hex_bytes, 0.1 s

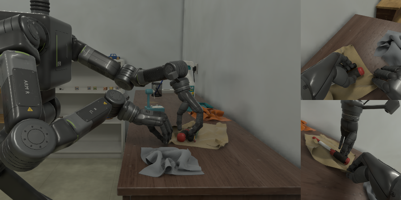R 57 285 808, 44 89 15, 90 -42 -13, 0, tips 15 37 125, 20 52 126, 4 49 126, -13 47 122, -27 49 109. L 131 264 845, -29 95 -9, -91 -24 32, 25, tips 15 -27 124, 21 -67 125, 4 -67 125, -12 -68 121, -28 -71 110. Base. Camera 1108, 0 18 98, 100 -1 0

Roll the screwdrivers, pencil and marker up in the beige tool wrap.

800800800800800800FE98008008008008008008008008008008008008008008007FB7E77FB800800800B94800800800800800800800800800800800800800800800800800800
